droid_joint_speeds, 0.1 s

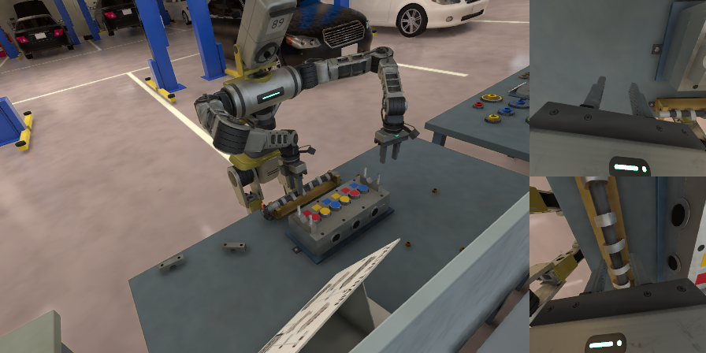R joints 97 14 -121 128 -110 66 27, 276 -41 74, 12 0 -99, 99 1 12, 40. L joints 101 62 -115 107 -90 73 30, 420 299 122, 0 0 -100, -24 -97 0, 43. Torso joints 458. Base. Camera 994 -536 758, -73 38 -57, 54 83 -14

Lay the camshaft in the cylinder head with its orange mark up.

[-0.19, -0.07, -0.11, -0.14, -0.21, -0.05, 0.04, 0.64, 0.00, 0.00, 0.00, -0.01, 0.00, 0.00, 0.00, 0.61, 0.000, 0.000, 0.000, 0.00]
